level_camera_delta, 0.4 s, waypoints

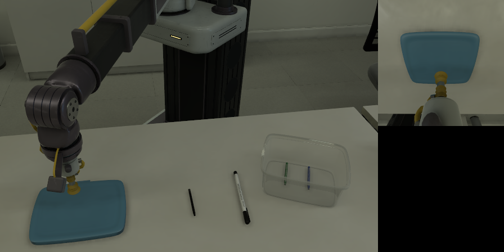R -219 530 503, 0 100 0, -92 0 -38, 0. Camera 590, 1 60 80, 100 -1 0

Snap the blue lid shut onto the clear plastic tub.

R501548501
